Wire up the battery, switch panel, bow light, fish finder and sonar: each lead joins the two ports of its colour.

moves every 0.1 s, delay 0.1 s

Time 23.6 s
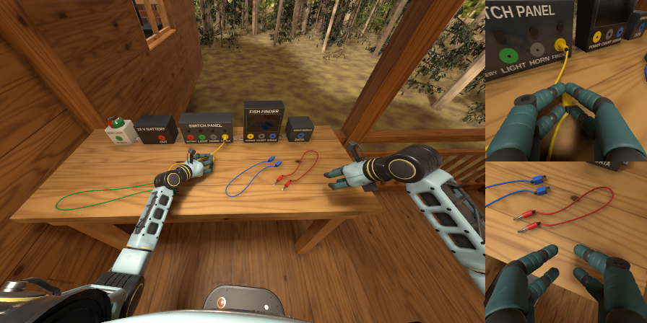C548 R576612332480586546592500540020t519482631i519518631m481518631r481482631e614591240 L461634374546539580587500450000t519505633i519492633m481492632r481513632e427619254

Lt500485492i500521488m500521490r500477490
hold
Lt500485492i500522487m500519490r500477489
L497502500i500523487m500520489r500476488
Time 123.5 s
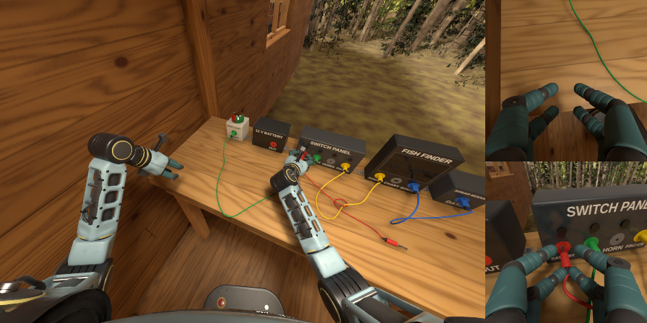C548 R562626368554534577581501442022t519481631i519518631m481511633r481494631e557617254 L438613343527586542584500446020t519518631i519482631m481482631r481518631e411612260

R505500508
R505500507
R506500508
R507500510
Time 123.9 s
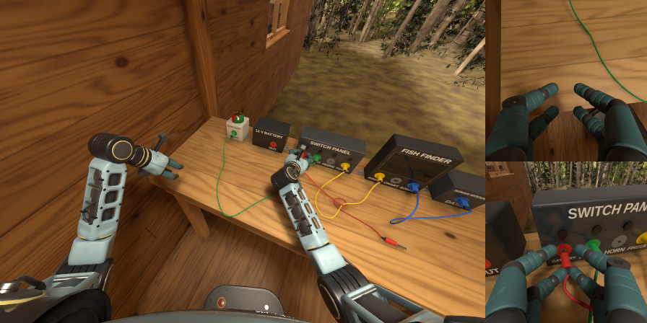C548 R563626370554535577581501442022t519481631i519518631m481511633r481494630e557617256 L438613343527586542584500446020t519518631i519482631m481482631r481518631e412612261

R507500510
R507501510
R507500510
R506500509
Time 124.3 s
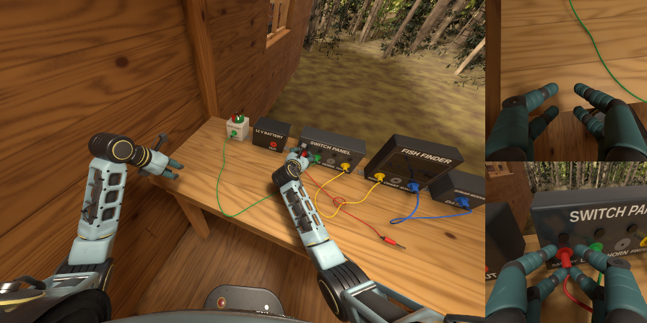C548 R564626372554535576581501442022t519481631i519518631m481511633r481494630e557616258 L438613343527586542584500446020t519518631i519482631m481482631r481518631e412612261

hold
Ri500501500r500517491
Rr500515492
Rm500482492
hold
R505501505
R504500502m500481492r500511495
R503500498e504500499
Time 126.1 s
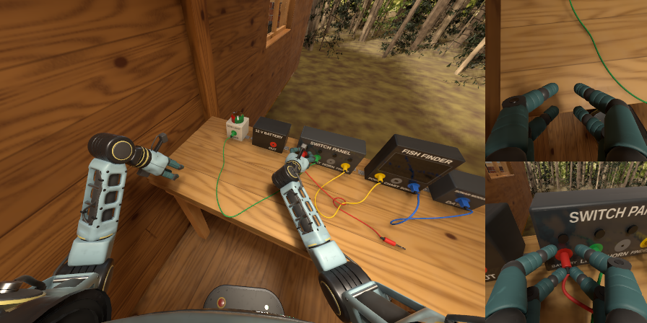C548 R564626371555534577581501442023t519481631i519519631m481512633r481493630e558616256 L438613343527587542584500446020t519518631i519482631m481482631r481518631e411612259

R491484490499499500500m500504499r500493500
R489479483496495500500m500500501r500501500
R490477477493490501500r500504500
R494478475490486501500
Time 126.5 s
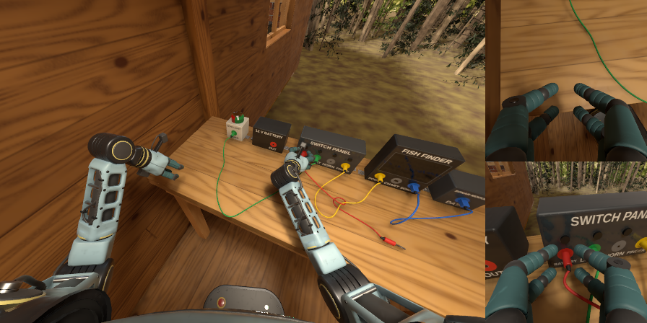C548 R562623369554534577582501442021t519482631i519518631m481520630r481478631e557617255 L438613343527587542584500446020t519518631i519482631m481482631r481518631e411612260

R498481475488484501500m500499500e518505486
R502484475487482501500
R504486474486481501500
R507487473486481501500
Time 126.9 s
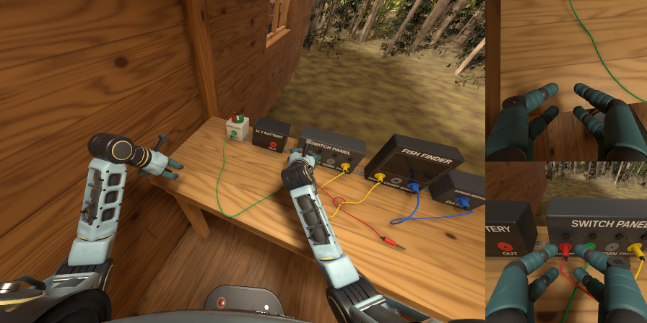C548 R559615360539546580591495459021t519482631i519518631m481518631r481482631e562619249 L438613343527587542584500446020t519518631i519482631m481482631r481518631e411612260

R510487472486481501500
R513488472486481501500
R515489472486481501500
R517491473486481501500e529493496
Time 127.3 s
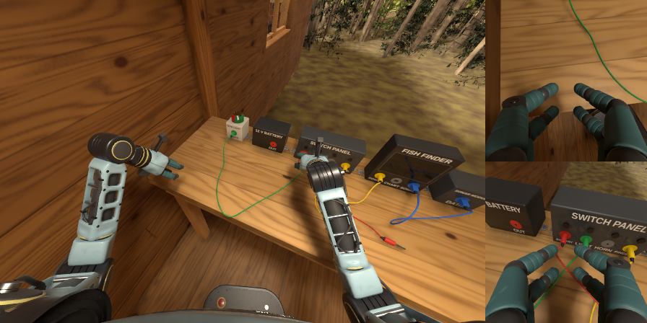C548 R562612351520559578598492481021t519482631i519518631m481518631r481482631e570619246 L438613343527587542584500446020t519518631i519482631m481482631r481518631e411612260

R519492473486481501500e529492497
R520494474486481502500e528491499
R521496475486481502500
R521498477486481501500
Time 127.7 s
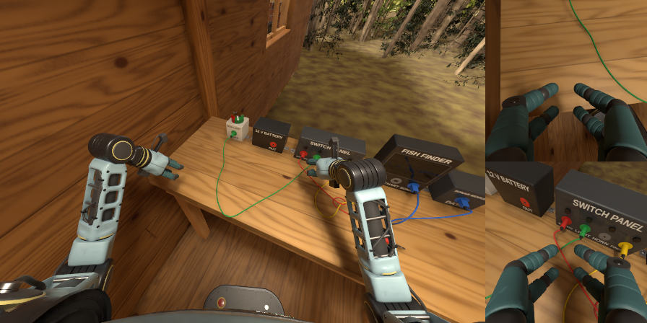C548 R567610342503571570600492504021t519482631i519518631m481518631r481482631e579617244 L438613343527587542584500446020t519518631i519482631m481482631r481518631e411612260

R520499479486482501500
R518501483487483501500
R516504486488484501500
R513507489490486501500
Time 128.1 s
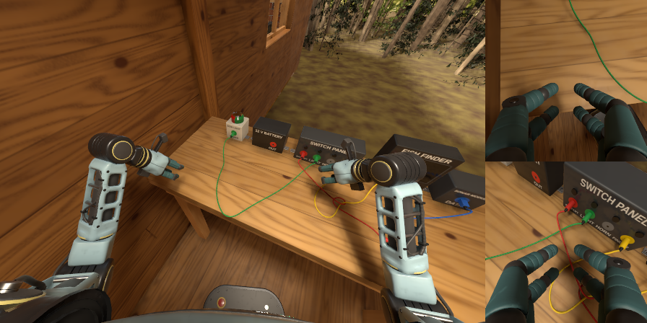C548 R573610335488581557596496526021t519482631i519518631m481518631r481482631e586614245 L438613343527587542584500446020t519518631i519482631m481482631r481518631e411612260

R510509491492490501500
R506507494495494501500
R503504497
hold
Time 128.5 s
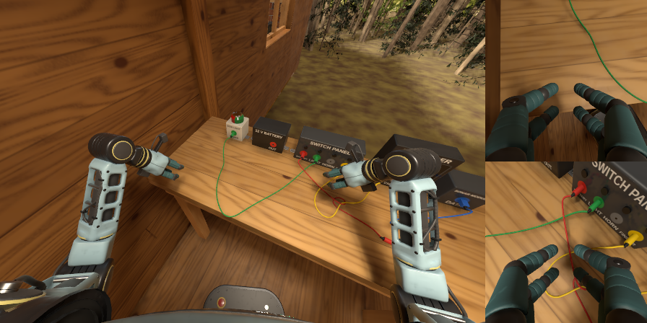C548 R576612332480586547592500539021t519482631i519518631m481518631r481482631e589612246 L438613343527587542584500446020t519518631i519482631m481482631r481518631e411612260

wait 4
R499500499
hold
hold
hold
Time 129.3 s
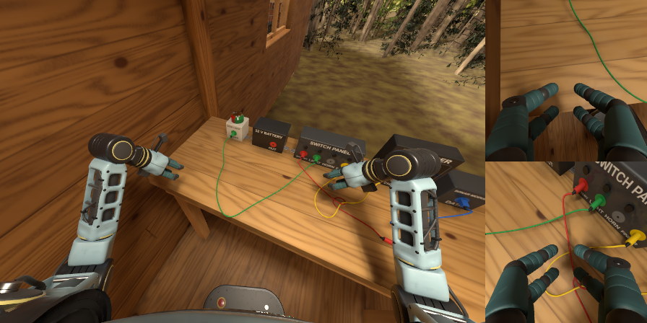C548 R576613332480586546592500540021t519482631i519518631m481518631r481482631e590612246 L438613343527587542584500446020t519518631i519482631m481482631r481518631e411612260

B500499499
B499493491
B497481476
B495467459
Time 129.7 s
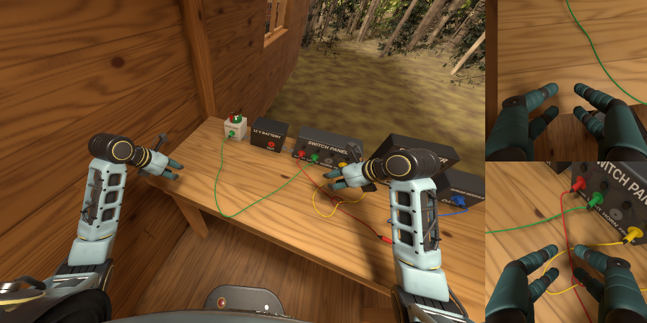C548 R577613332480587546592500540021t519482631i519518631m481518631r481482631e590612246 L438613343527586542584500446020t519518631i519482631m481482631r481518631e411612259

R507501498 B493457446
B491450437
B490446433
B490447435
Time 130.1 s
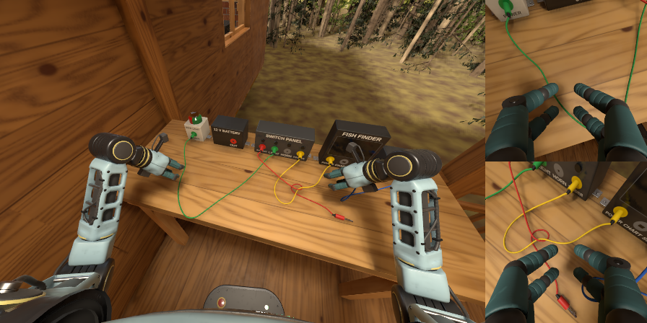C548 R577613331479587546592501540021t519482631i519518631m481518631r481482631e586612248 L438613342527587542584500446020t519518631i519482631m481482631r481518631e407612257

B491453441
B493462451
B495473465
B498486482
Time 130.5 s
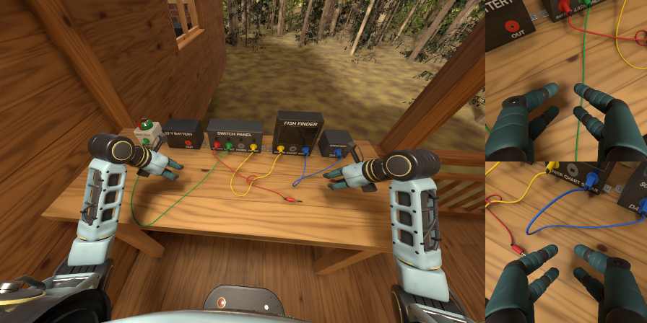C548 R576613332479586546592501540021t519482631i519518631m481518631r481482631e586612247 L437613343526587542584501446020t519518631i519482631m481482631r481518631e407612259

hold
R496499500500500499500
hold
hold
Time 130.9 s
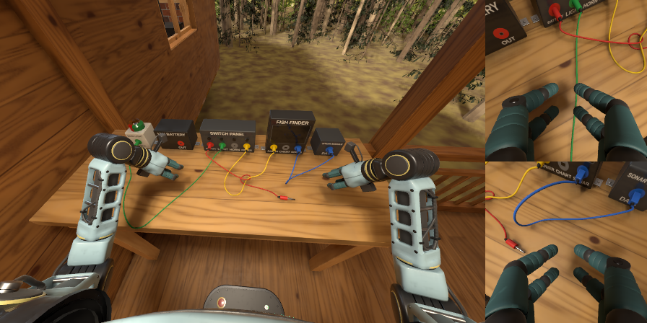C548 R576613332480587546592500540021t519482631i519518631m481518631r481482631e590612246 L438613343527587542584500446020t519518631i519482631m481482631r481518631e412612259

hold
hold
hold
hold
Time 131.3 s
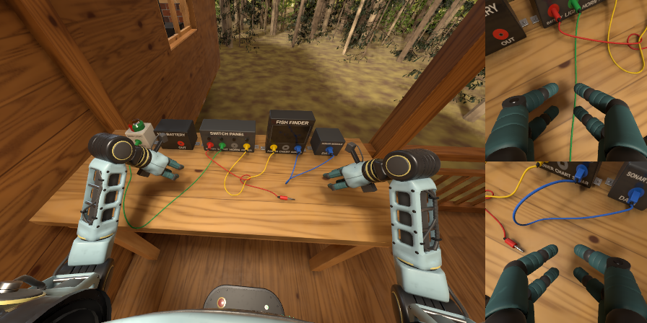C548 R576613332480586546592500540021t519482631i519518631m481518631r481482631e589612246 L438613343527587542584500446020t519518631i519482631m481482631r481518631e411612260

L515500497500501499500
L533500495501502499500
L550500493502506497500
L558500492502509495500
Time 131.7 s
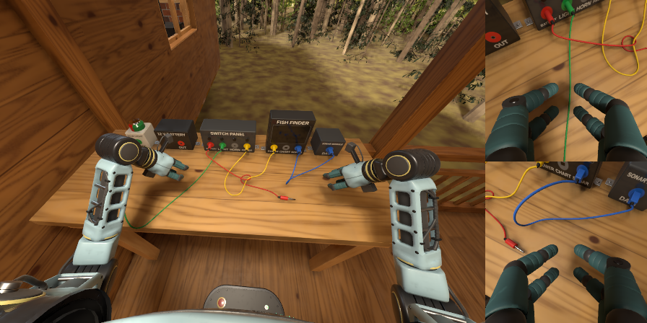C548 R576613332480587546592500540021t519482631i519518631m481518631r481482631e590612246 L444613342528586542584500445020t519518631i519482631m481482631r481518631e413612260

L562500491503513493500
L563501491504516491500
L563503491504518489500
L563503490504520488500
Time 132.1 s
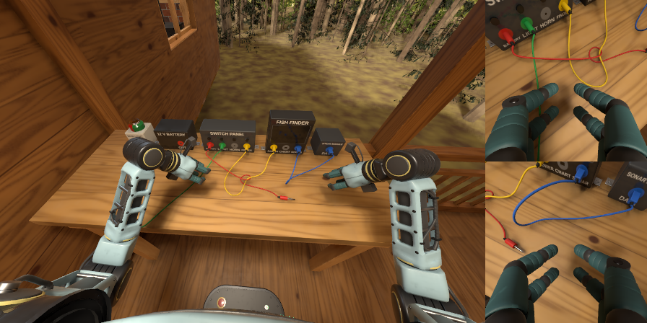C548 R576613332480587546592500540021t519482631i519518631m481518631r481482631e589612246 L465613339541582540574496433020t519518631i519482631m481482631r481518631e419615261

L562504490505520488500
L561504491505520489500
L559505491505520489500
L556506492505520488500
